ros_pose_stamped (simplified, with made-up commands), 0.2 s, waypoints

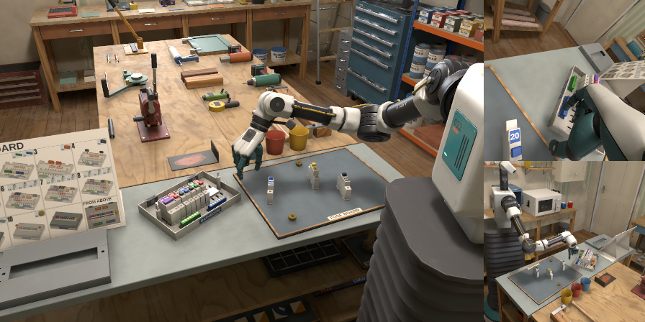R 459 -404 112, 0 -1 -100, 71 71 -1, 37, tips 15 11 124, 15 82 125, 7 43 74, -10 40 66, -22 39 59. Base. Camera 451 646 812, 2 -85 -53, -100 -2 -1
pose: {position: {x: 0.4592, y: -0.4043, z: 0.1120}, orientation: {x: 0.381, y: 0.924, z: -0.005, w: 0.004}}
gripper: {position: 0.0367}
thumb: {thumb_x: 0.0146, thumb_y: 0.0110, thumb_z: 0.1242}
index: {index_x: 0.0153, index_y: 0.0822, index_z: 0.1252}
middle: {middle_x: 0.0067, middle_y: 0.0433, middle_z: 0.0736}
ring: {ring_x: -0.0099, ring_y: 0.0401, ring_z: 0.0658}
little: {little_x: -0.0216, little_y: 0.0394, little_z: 0.0591}
base: {forward: 0.0000, left: 0.0000, turn_left: 0.000}

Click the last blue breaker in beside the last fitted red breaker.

pose: {position: {x: 0.4288, y: -0.4067, z: 0.1124}, orientation: {x: 0.245, y: 0.970, z: -0.003, w: 0.000}}
gripper: {position: 0.0368}
thumb: {thumb_x: 0.0146, thumb_y: 0.0111, thumb_z: 0.1242}
middle: {middle_x: 0.0067, middle_y: 0.0441, middle_z: 0.0731}
ring: {ring_x: -0.0099, ring_y: 0.0400, ring_z: 0.0657}
little: {little_x: -0.0217, little_y: 0.0396, little_z: 0.0591}
base: {forward: -0.0002, left: 0.0001, turn_left: 0.000}
